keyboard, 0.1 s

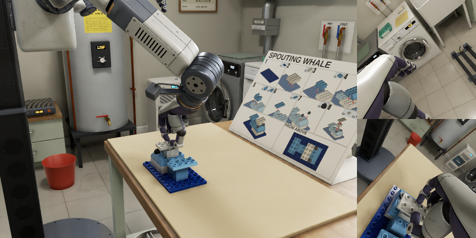R -18 310 739, -2 100 4, -48 -4 87, 8, tips 17 31 105, 18 63 107, 7 45 63, -10 43 56, -22 42 51. L -118 -9 1643, 0 100 0, -89 0 -45, 96, tips 15 12 123, 21 -106 124, 4 -106 125, -13 -107 122, -28 -104 102. Base. Camera 390, 0 31 95, 100 0 0

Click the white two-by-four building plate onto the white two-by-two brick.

R> r2 x8
